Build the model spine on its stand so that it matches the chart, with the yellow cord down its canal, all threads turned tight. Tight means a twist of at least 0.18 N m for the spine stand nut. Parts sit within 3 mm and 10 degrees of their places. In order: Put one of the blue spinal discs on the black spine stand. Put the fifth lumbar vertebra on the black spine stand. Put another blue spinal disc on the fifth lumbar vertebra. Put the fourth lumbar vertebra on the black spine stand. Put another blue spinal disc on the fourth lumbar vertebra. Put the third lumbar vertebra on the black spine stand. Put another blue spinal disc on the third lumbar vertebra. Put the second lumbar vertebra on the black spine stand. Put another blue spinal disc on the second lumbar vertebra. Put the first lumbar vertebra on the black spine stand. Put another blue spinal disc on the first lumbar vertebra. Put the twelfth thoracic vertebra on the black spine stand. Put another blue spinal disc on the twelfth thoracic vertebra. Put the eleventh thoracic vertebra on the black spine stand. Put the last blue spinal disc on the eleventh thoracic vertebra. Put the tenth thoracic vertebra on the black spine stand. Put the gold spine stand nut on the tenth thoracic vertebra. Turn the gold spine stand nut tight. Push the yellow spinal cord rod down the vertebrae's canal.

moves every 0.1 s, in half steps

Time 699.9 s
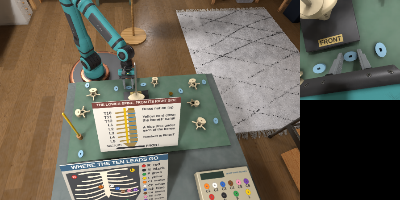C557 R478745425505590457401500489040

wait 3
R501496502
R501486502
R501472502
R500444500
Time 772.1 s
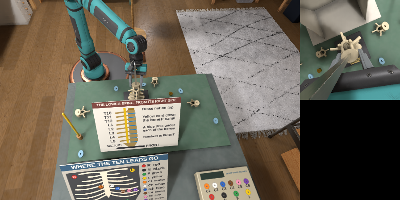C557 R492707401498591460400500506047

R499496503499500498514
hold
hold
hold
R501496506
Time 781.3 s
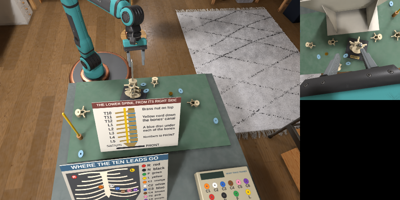C557 R494676412508589455403498478058

R554672533506466495500
R545660521505466496500
R543654513503466497500
R538644507501468497500
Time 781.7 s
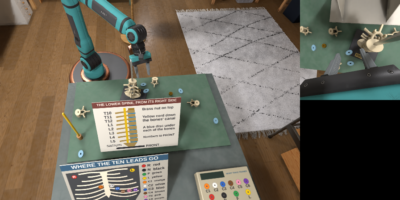C557 R503706418518590460409499459056

R531630501502472499500
R521606502500480500500
R512586501500488500500
R507560501
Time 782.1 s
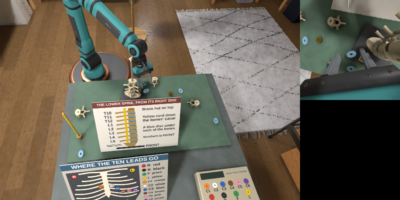C557 R508726417523590463415500447056

R502540504500496500500
R501520502
hold
hold
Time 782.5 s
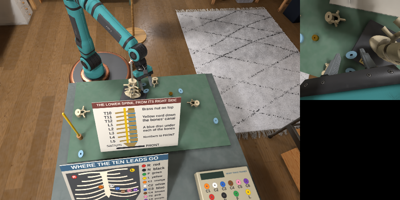C557 R508731417523590463416500446056

hold
hold
R501510502
R501524502500502500500
R501540502
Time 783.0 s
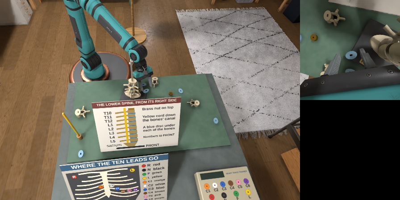C557 R508734417523590463416500446056

R501546502
R501542502
R499530503
R499516503
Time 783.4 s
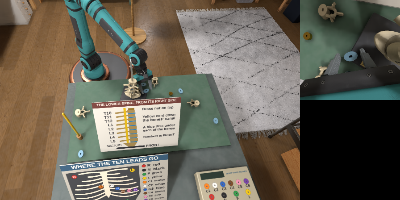C557 R508740417523590463416500447056

hold
hold
hold
R501498502499500498480
hold
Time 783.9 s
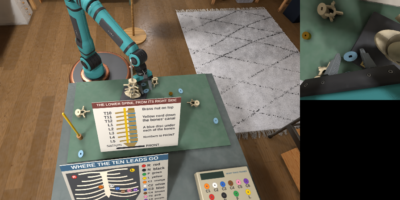C557 R508741417523590463416500446051

hold
R499498503500500500500
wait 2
R501494502
R501486502
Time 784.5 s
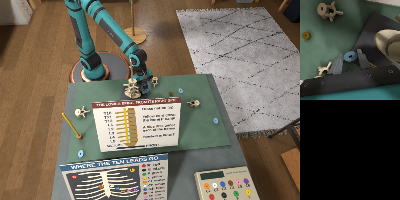C557 R508741417524590463416500447040

R501472502
R498446501
R496418502500502500500
R493384499500506500500
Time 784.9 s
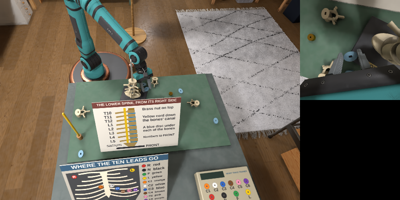C557 R508734417524590463415500447040

R490360498500512500500
R485344496500516500500
R483336497498520501500
R477334497498524501500
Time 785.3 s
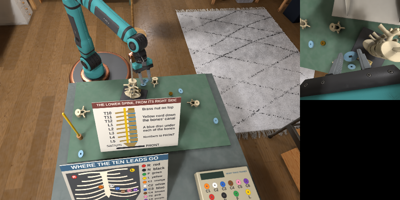C557 R506711416521590462412501453040

R477334497498528501500
R473334494500530500500
R469336490500530500500
R465340481500532500500
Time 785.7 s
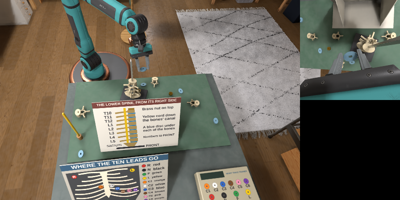C557 R502684415514590459405500468040

R463348471498530501500
R463364457498528501500
R465388446498524501500
R468420440498518501500
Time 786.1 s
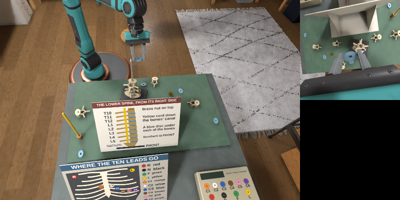C557 R496662409508590457401500483040

R473450440498512501500
R479476453
R486496469498504501500
R496504486
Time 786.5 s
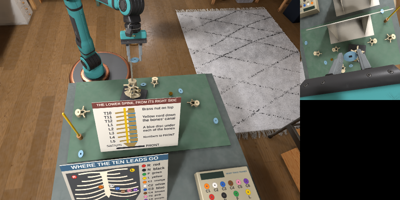C557 R492656400505590457401500488040

hold
hold
hold
R499500503504500500500
R501502502509500500500
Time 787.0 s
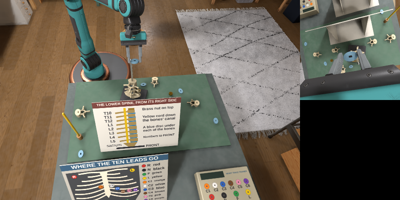C557 R492657400505590457401500489040

R501508502
R501512502
R501514502
R499516503
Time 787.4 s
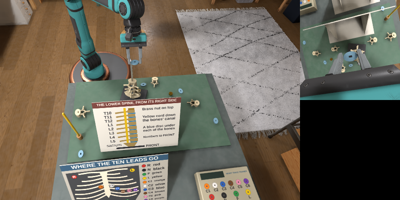C557 R492659399505592460401500489040

R499522503
R499528503
R500532504496500500500
R501538506493500499500
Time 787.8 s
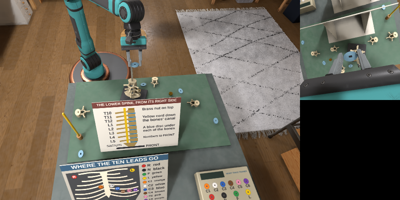C557 R492663399505591460401500489040

R501552506492500497500
R500566504
R499582503
R499592503
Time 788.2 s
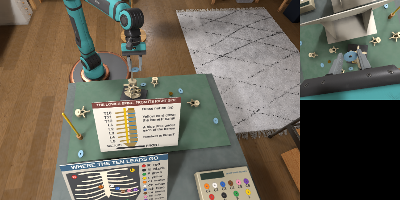C557 R492673399506590457401501489040

R499596503
R502598505
R504610500
R502500499500500500500
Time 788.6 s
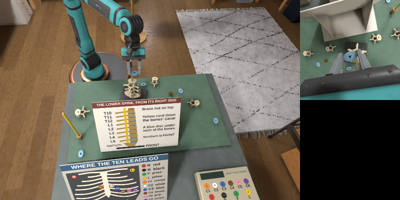C557 R491680402504592460401499488040

R504500494497500499500
hold
R504498494
hold
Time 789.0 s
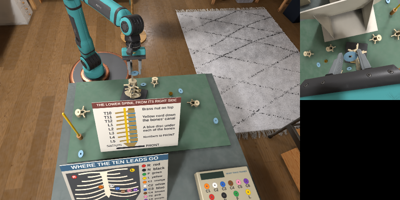C557 R492679401504591458401500488040

hold
R501500502
R499498503
hold
R498496505
R498494505
R498488505
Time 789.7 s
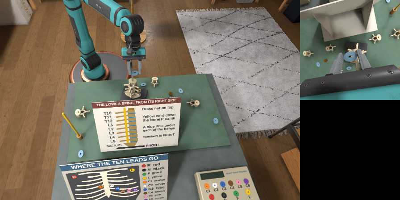C557 R492679401504591459401499488040

R500474504
R502450504
R503428503
R503406503
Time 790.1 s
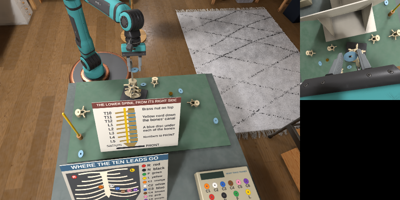C557 R492672401504591459401500488040

R503398503
R503404503
R501420506497504499500
R495442518497512499500
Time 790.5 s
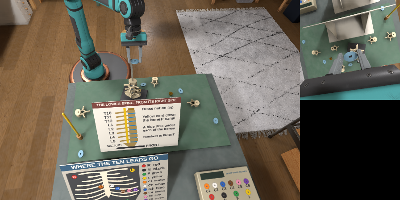C557 R492657402504591459401500489040

R489460529497522499500
R486478537497526499500
R485488540496530500500
R482494543496532500500
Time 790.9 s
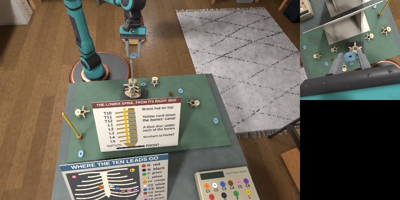C557 R490654407499590457400500504040

R482498543498532501500
R485504535498526501500
R489508525500518500500
hold
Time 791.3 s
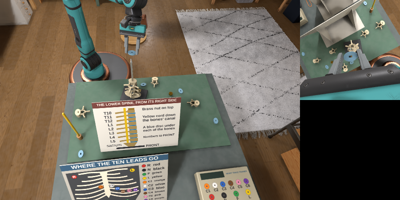C557 R488655412492590457402500518040

hold
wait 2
R500500496
R499502487502500499500
R496506476504500500500
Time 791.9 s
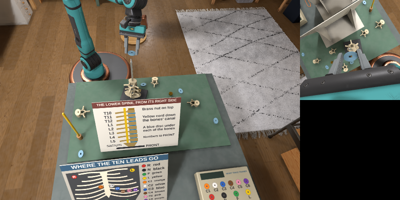C557 R488655411492590458402500519040

R496506471506500499500
R495506474506500499500
R496504482
R498504490
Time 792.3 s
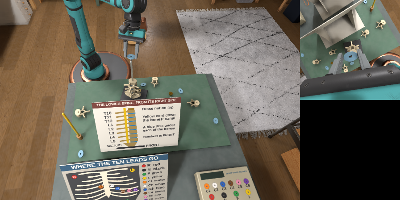C557 R487657407492592461402500519040

R499504498
R498508501
R499510503
R499514503
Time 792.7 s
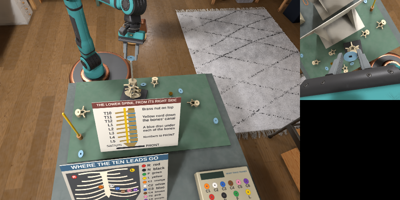C557 R487658406492592461402500519040

R499516503
R501524502
R499528503
R499536503496500500500
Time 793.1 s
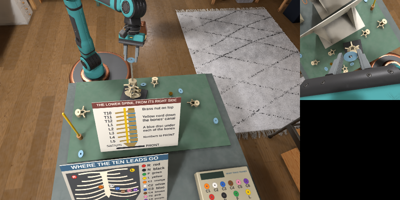C557 R487662406492592461402500519040

R500542504492500501500
R500556504
R502570504494500501500
R500584504
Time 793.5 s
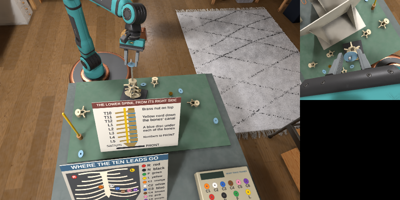C557 R487670406492590458402500519040

R500590504499500498500
R500594504
R500592504
R502590504
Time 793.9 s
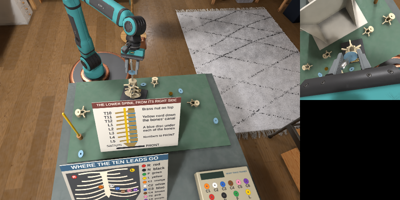C557 R487686406492590457402501519040

R502584504
R501568502
R501552502
R499532503
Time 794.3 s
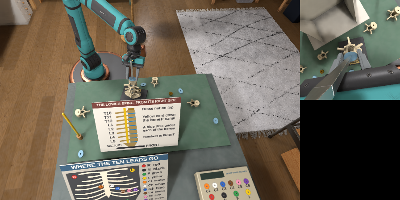C557 R487698406492590457402500519040

R500520504
hold
hold
hold
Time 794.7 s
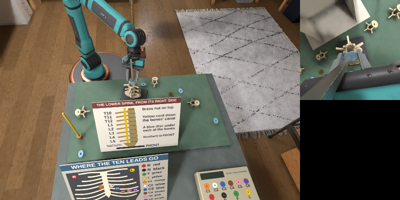C557 R487701406492590457402501519040

R501498502500500500521
hold
hold
hold
R501496506498500495500
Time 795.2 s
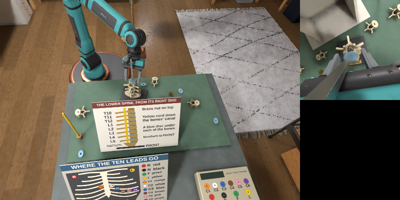C557 R487701406492590457402500519061

R502494510497500488500
R505486522496500486500
R506478537498500490500
R509468553499500494500
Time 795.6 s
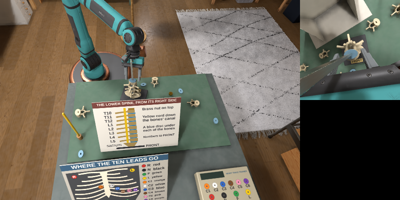C557 R488700408497590456402507519061

R509460568
R510460570
R508466562
R495474546500504500500
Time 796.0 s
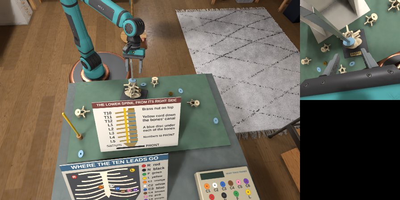C557 R489694419499590456402508519061

R473484532500514500500
R437492520500528500500
R398498513501544502500
R365504508501558502500
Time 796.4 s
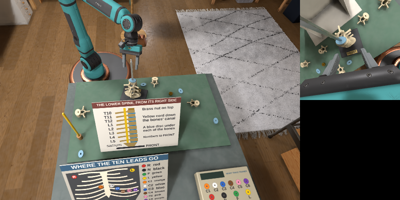C557 R481692422493590456405508531061

R342512505503570503500
R331518500503580501500
R327524495503588503500
R330526489503596503500
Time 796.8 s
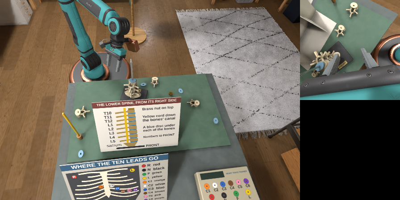C557 R456695422476590464426507567061

R339532485503604503500
R357534479503608503500
R375536475503610503500
R393536472503610501500
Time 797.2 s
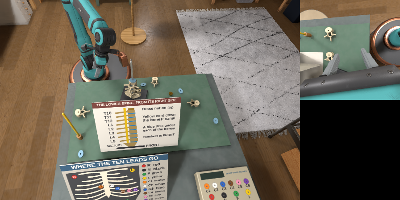C557 R431701419461591486475504597061

R409536469503610501500
R423536467503610501500
R436536465503610501500
R448536462502610499500
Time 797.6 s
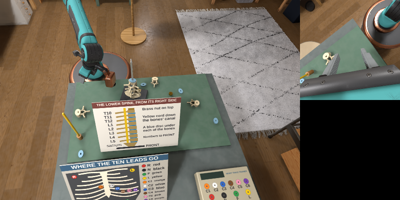C557 R418707413461591513536503593061

R456536461500608500500
R464536459500608500500
R469536457500608500500
R475534454500608500500
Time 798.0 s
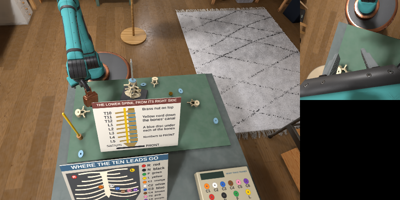C557 R411713406476591533584502555061

R480536452499608498500
R484536450499608498500
R488534448499608498500
R489536446499608498500
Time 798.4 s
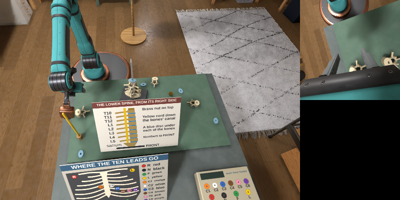C557 R409719398501591541600501496061

R492536444500608500500
R493538442498608501500
R495536441498606501500
R496536443497602499500
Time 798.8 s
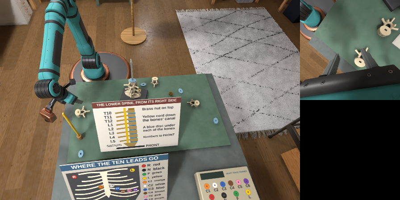C557 R408725388524591533580501439061

R496536447497594499500
R496534453497580499500
R496530462498566501500
R498526472498548501500
